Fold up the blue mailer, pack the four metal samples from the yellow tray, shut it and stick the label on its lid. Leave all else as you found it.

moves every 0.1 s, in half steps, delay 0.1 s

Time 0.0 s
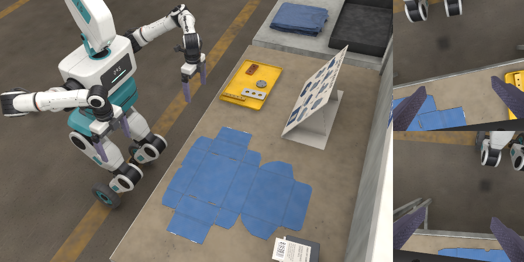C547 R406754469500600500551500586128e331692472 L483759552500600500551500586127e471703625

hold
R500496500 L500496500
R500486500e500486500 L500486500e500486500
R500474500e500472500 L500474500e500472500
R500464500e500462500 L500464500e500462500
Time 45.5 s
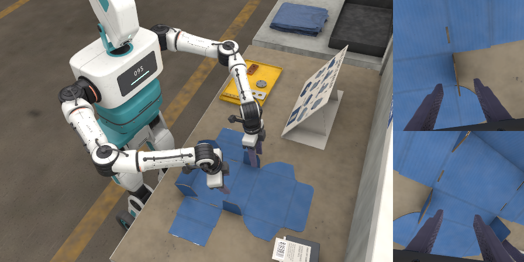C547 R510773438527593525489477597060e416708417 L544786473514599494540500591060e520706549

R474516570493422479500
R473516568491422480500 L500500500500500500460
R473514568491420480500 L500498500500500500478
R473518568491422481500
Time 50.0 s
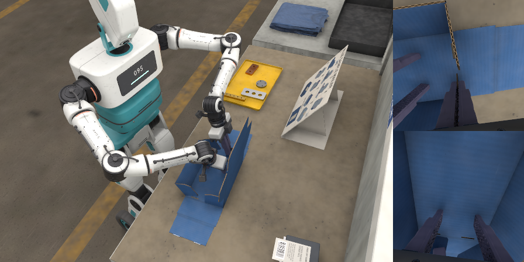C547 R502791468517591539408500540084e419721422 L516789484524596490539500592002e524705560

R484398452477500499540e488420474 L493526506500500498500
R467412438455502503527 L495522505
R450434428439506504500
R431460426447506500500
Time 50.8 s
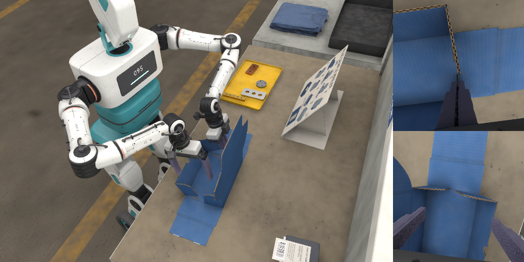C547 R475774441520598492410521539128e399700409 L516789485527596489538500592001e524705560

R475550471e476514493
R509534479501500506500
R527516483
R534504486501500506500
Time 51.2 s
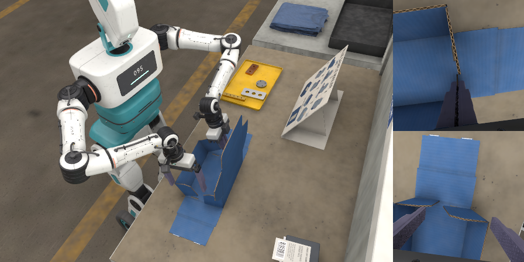C547 R477780437516598493409518538128e398702409 L516789485527596489538500592001e524705559

R532504488501500506500
R524508490503500505500
R513514495503500505500
R507514496501500506500
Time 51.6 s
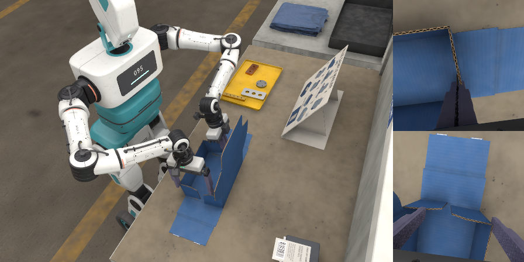C547 R481781436512599496409513539128e404703411 L516789485527596489538500592001e524705559

R505512497501500504500
R503512497
hold
hold
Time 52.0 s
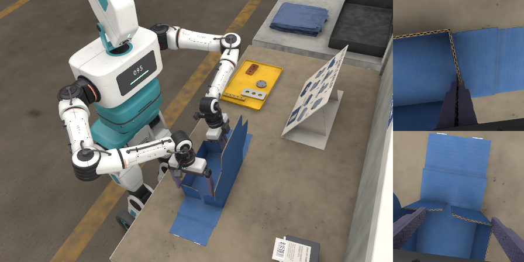C547 R481781435511599495409512539128e404704411 L516789485527596489538500592001e524705559

hold
L495520505502502501528
L495518505
L497516505
L497512505
L497508505
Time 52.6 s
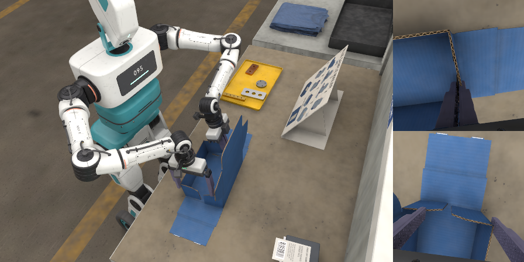C547 R482781435512599495409513539128e404704411 L515791485526596490539499592025e524706559

L502496500500500498500
L504498499495500489500
L506504499490500476500
L506506499486500466500e493502481
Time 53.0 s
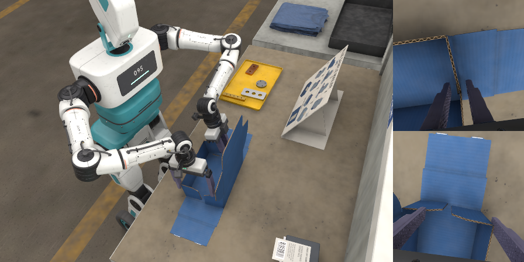C547 R482781435512599495409513539128e404704411 L516790485535593486539499592029e524706559

L505506497484502461500
L505504497482502459500
L504504499482500459500
L504502499485500463500e485524463
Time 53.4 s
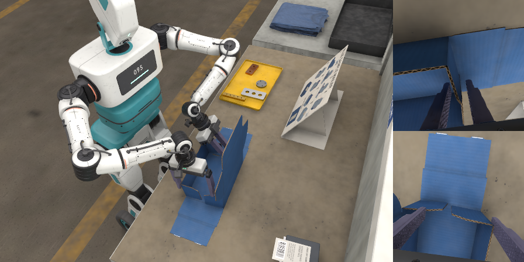C547 R482781435512599495409513539128e404703411 L517791485561575475539500592029e522710553

L503502497487502470500
L503500497492500483500
L502502500499500494500
hold
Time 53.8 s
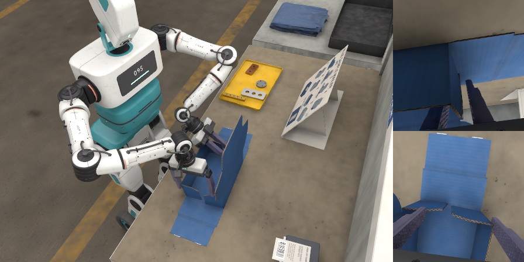C547 R482781435512599495409513539128e404704411 L517791485571564469540500592029e520713549

hold
R498510500501500506483
hold
R496510501503500503500
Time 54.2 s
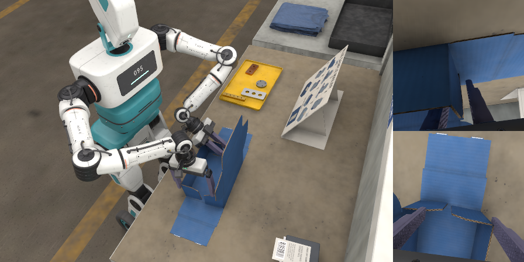C547 R482781435511599495409512539128e405704411 L517791485570564470540500592029e519713549

hold
hold
R494512501
hold
hold
L500500500500500500470
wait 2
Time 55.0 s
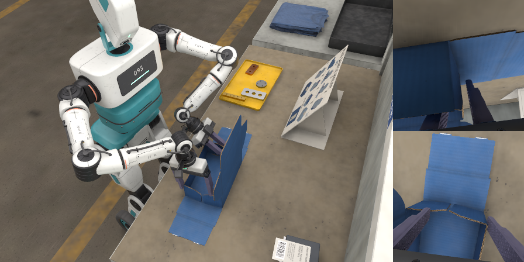C547 R482781435512599495409513539112e405704411 L517791485570564470540500592029e520713549

hold
hold
hold
hold
hold
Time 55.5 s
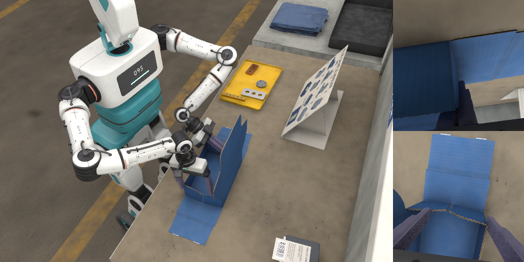C547 R482781435512599495409513539111e405704411 L517791485570564469540500592002e520713549

R485484497501508506500
R478458493501522506500
R482450478502546501500
R482462461502568501500e482476494
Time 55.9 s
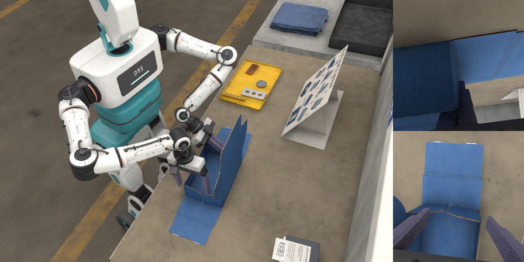C547 R479774433509599494417511555111e402701410 L517791485570564469540500592002e520713549

R484474450502578501500
R490484449504582501500
R496494450512584499500
R501502446516582496500
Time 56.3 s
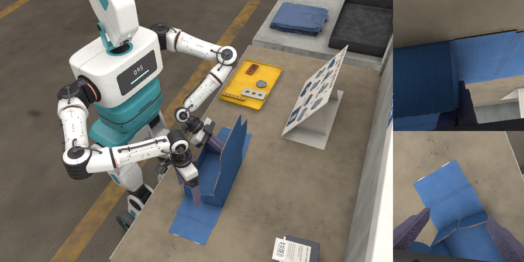C547 R476770422505600495465507594111e399699410 L517791485570564469540500592002e519712549

R505508445516582496500e491504498
R508512447516580496500
R504530450512564499500
R497554455511544503500
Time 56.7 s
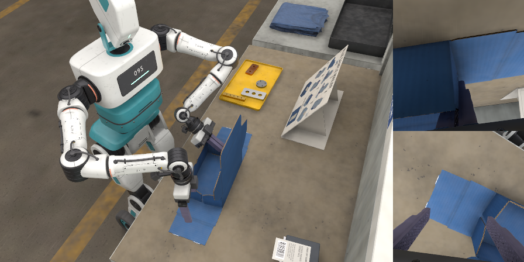C547 R477776409506600504526494596111e398702409 L517791485570564469540500592002e520713549

R494572465506522507500
R492576473500506508500
R494550485
hold
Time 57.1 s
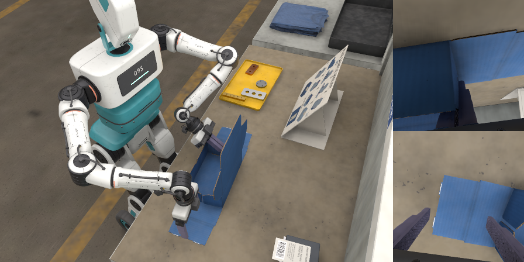C547 R476788404502600505532494594111e401708410 L517791485570564469540500592002e520713549

hold
R500498500500500500500
R500500500
R500504500
R500516502500498500500
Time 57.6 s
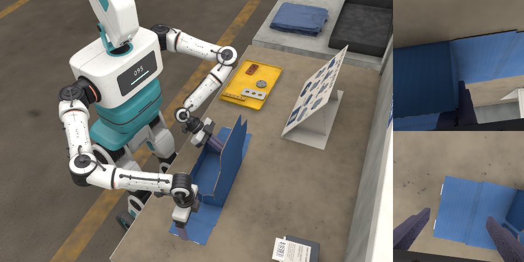C547 R476788404502600505532494594111e401708410 L517791485570564469540500592002e520713549

R502530501
R502536501
R501534504
R501526504e507504502
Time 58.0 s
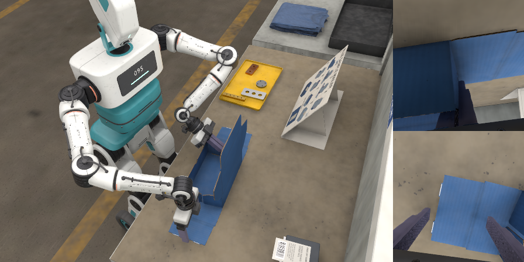C547 R476795405502600505531494595111e402712411 L517791485570564469540500592002e520713549

R502516501
R503508505500500500500
R504504509
R506504515
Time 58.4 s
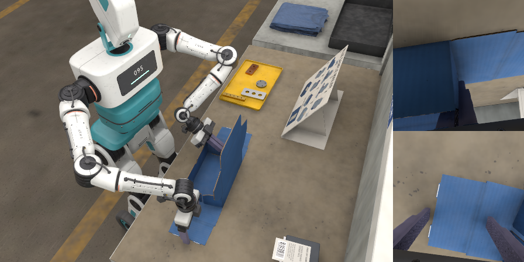C547 R476797405502600505532495595112e403712411 L517791485570564469540500592002e520712549

R506502517501498498500
R505500513499498488500
R502496508496500476500
R501494506497500470500
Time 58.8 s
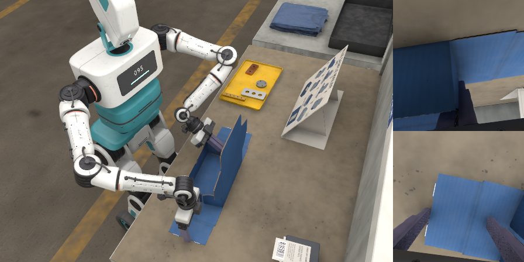C547 R477797407507600502531496595112e397711410 L517791485570564469540500592002e520712549

R501492506497500472500
R507492504499512480500
R514492505502522489500
R511496503503516495500
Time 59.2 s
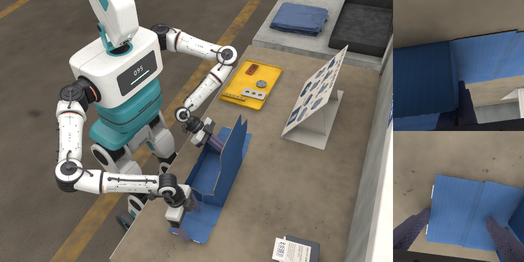C547 R478795407525597498536493593112e388712408 L517791485570564469540500592002e520712549

hold
hold
R501482506508498500500
R500464508514498499500
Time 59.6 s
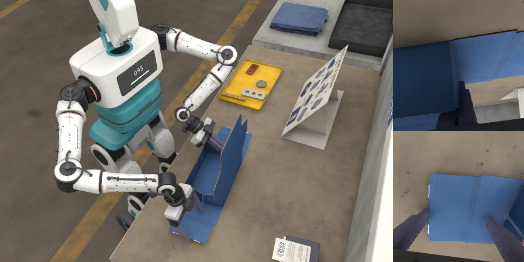C547 R478795407525597498540491591112e388712408 L517791485570564469540500592002e520712549

R500454510516496496500
R503450512517496494500
R503446514519496491500
R504444516517494492500e487484497
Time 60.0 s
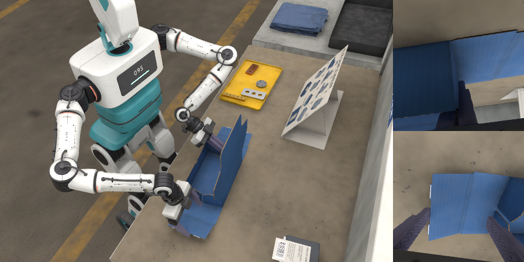C547 R479783409530595511537477590111e384709407 L517791485571564469540500592002e520712549

R505444519517494494500e493484498
R509444522517496494500e491484498
R511446528513498495500e496488499
R515446536509498496500
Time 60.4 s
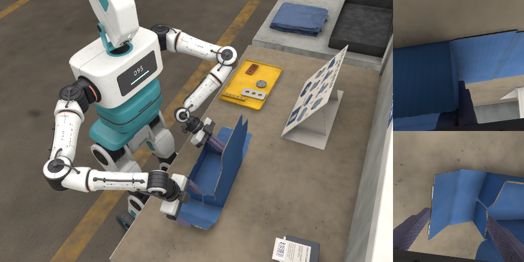C547 R480771414534591523533466588111e383706406 L517791485571564469540500592002e520713549

R519454545502500500500
R523464554495500503500
R533478568489498513500
R538490579485498524500
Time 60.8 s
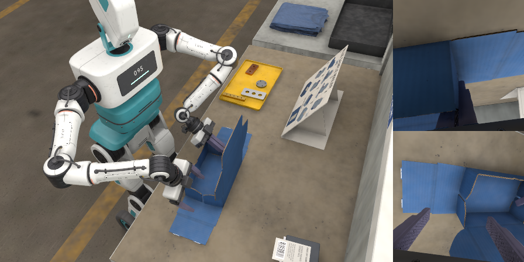C547 R486762426530593520533470589111e390702407 L517791485571564469540500592002e519713549

R538496581483500525500e604464531
R535496576485502522500
R527496561491502514500
R521498544496500507500
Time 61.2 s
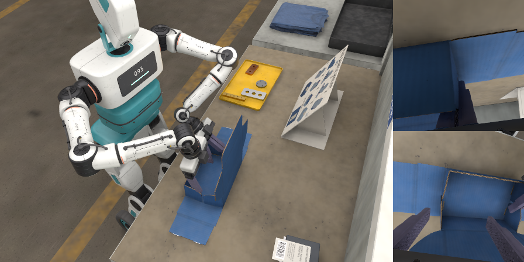C547 R493761441515598511538484591111e411696415 L517791485571564469540500592002e520713549

R500498502497500505500
R485496463497500503500
R471496429497500503500
R464496410495500505500
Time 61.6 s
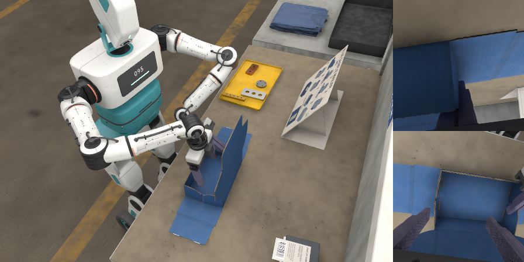C547 R491760436512599507538489592111e410696414 L517791485571564469540500592002e520713549

R460498403496500507500e463490484
R460502403496500507500
R461502405496500507500
R459504405496500507500
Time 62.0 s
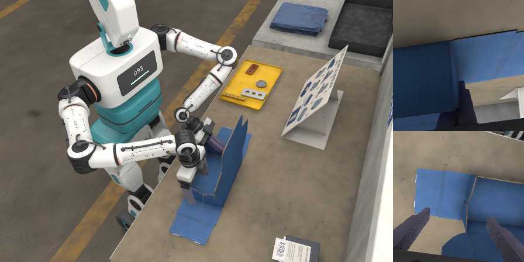C547 R482760415506600504539494592111e402695411 L517791485571564469540500592002e519713549

R460504403496500507500
R461504405496502507500
R465504416496502507500
R472502433495500505500e496492499
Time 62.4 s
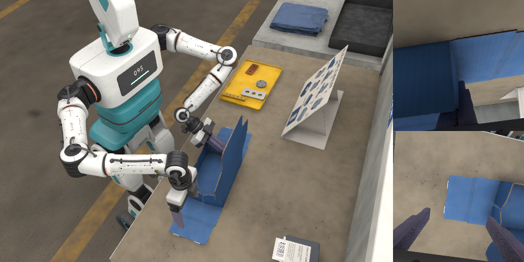C547 R473761395501600502540498592111e399696410 L517791485571564469540500592002e519713549

R484500461
R495500487
hold
hold
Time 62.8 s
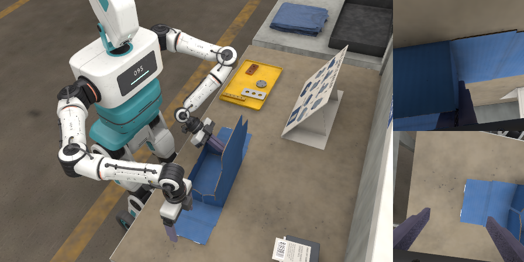C547 R471761390500600500539499592111e398695409 L517791485571564469540500592002e519713549

hold
hold
R502500500
hold
R502500500
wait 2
R506528517502498500500
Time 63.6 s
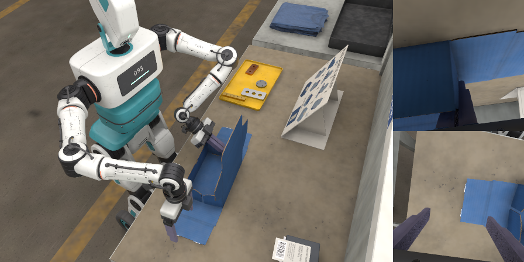C547 R471761390500600500540500592111e398695410 L517791485571564469540500592002e519713549

R512558532504494499500
R514578542504492499500
R516586548504492499500
R515584546504492499500
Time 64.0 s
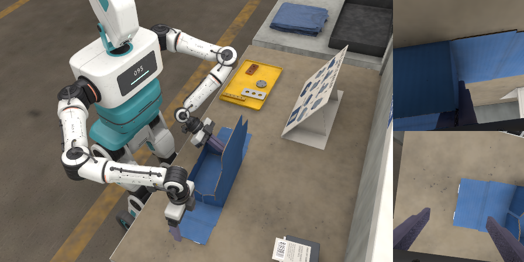C547 R474774397501600503535497593111e400702410 L517791485571564469540500592002e519713549

R514576540504492499500
R508562525e512524505
R505550511e507516504
R503540503501500498500e500514502
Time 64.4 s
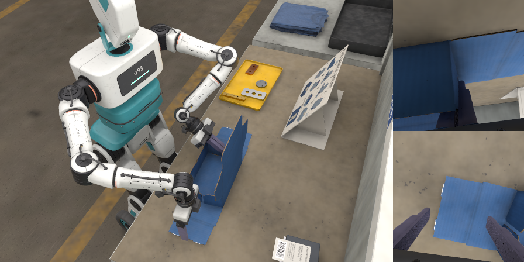C547 R476790404500600505531495595111e403708411 L517791485571564469540500592002e519713549

R500536502
R500524502
R503516503
R504508507
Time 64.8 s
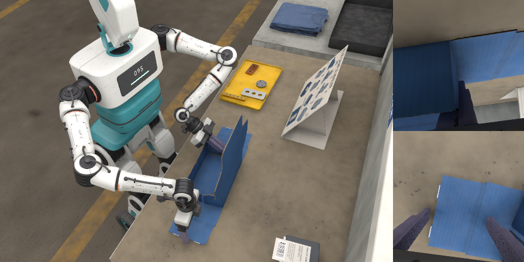C547 R476797405501600505531494595111e403711411 L517791485571564469540500592002e519713549

R505504511
R508502517
R509502519
R505502511
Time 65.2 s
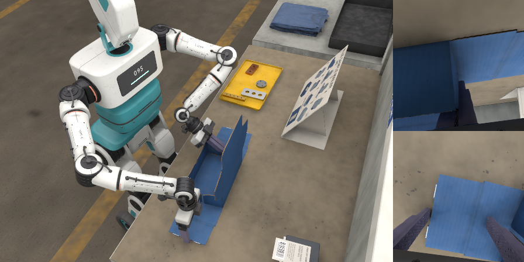C547 R477797407501600504532496595112e404711412 L517791485571564469540500592002e520713549

hold
R502500510501500494500
R502498510501498487500
R502496508500498482500
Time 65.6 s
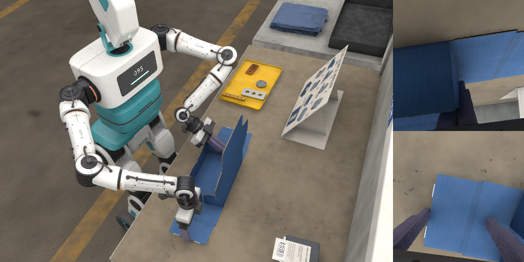C547 R477797407504600503532496595112e401711411 L517791485571564469540500592002e520713549

R504494507499498480500
R504494507499498478500
R504494507498498476500
R502494508499498478500
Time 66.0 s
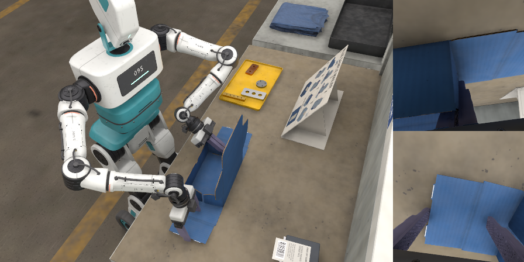C547 R477796407519598500530494595112e390711408 L517791485571564469540500592002e520713549

R501494506500500482500
R503496505500504484500
R507496504501510485500
R511494503502518489500
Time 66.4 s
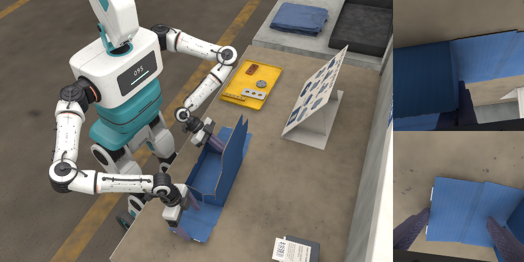C547 R478795407533594497531492595112e382712407 L517791485571564469540500592002e520713549

R511496503502522493500
R509498504
R505500505501504498500
hold
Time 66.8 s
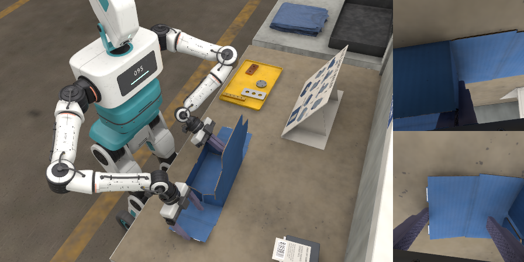C547 R479794407536593492542491590112e382712407 L517791485571564469540500592002e520713549

R501500506
R501500506504500499500
R501496506508500498500
R501490504509498496500
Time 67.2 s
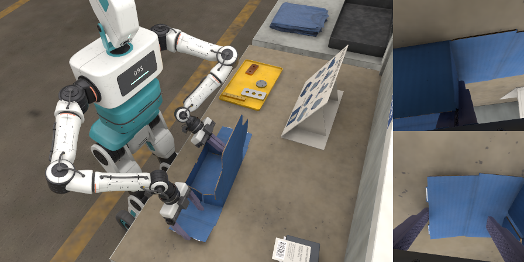C547 R479794407537593493542490590112e382712407 L517791485571564469540500592002e520713549

R501484504511498495500e489492498
R501480504513500495500e489492498
R501478504513502493500e481492498
R501478504513500493500
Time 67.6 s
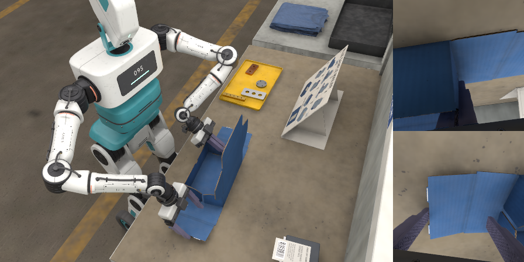C547 R479790407540592501541481589111e378711407 L517791485571564469540500592002e520713549

R501476506512498497500
R503474505510500500500
R503484503508500498500
R500494502504500499500
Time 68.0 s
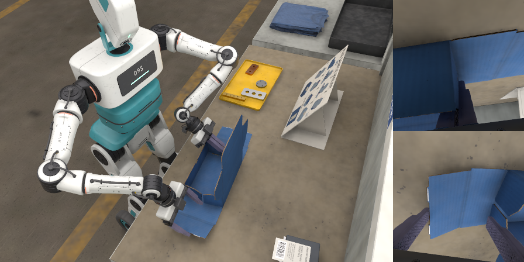C547 R479785408542590508540474588111e377710407 L517791485571564469540500592002e520713549

hold
R502500501
R502498501
R503488503504500499500
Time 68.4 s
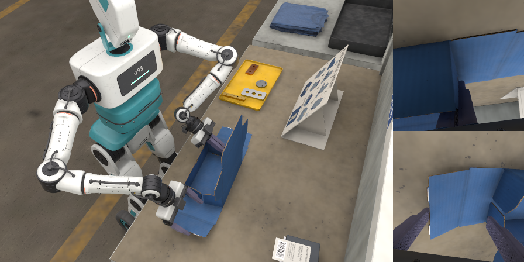C547 R479784408542590509540473587111e377710407 L517791485571564469540500592002e520713549

R504474507508498500500
R504466509511498502500
R505464513509498504500
R506460517508496506500
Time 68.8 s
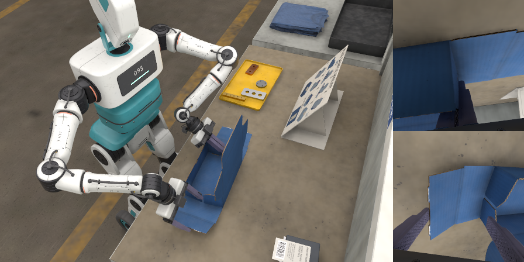C547 R480778410541590515539468586111e378708406 L517791485571564469540500592002e520713549

R509456520510496506500
R513454528510498506500
R517452535508498506500
R518460541501498506500
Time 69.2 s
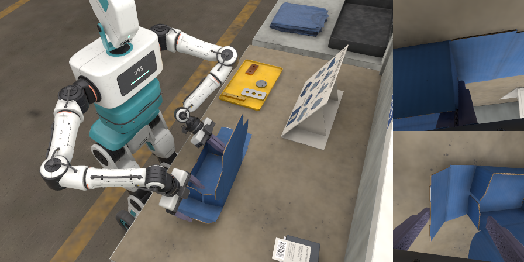C547 R483768416536591521539464585111e383705406 L517791485571563469540501592002e520713549

R520468549495498505500e533474502
R525476568489490513500e562470510
R530484583485484522500e593470521
R535494584486490526500e606470532
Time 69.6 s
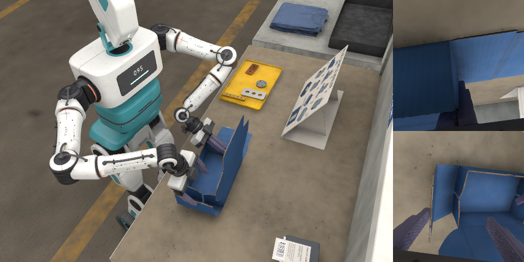C547 R489762433523596515536477590111e397699409 L517791485571563469540500592002e519713549

R535498576487498522500e600476538
R530500563491500514500e576482535
R521500544496500507500
R503498503499500502500
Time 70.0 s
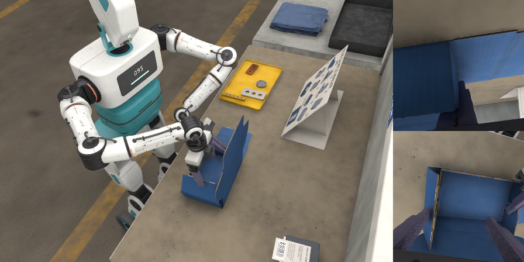C547 R494761444513599509538487592111e414694416 L517791485571563469540500592002e519713549

R485496463499500502500
R471496429497500503500
R464494412495500505500
R461496405494502508500
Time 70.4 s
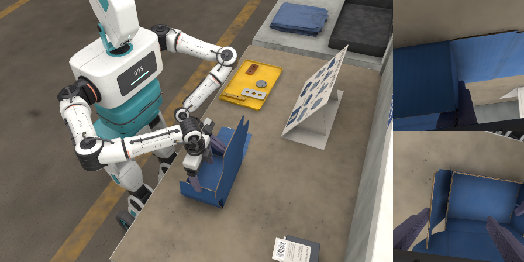C547 R489760431510599506538491592111e408694413 L517791485571563469540500592002e519713549

R460500403496502507500e468492487
R460504403496500507500
R460504403496500507500
R458506403496500507500
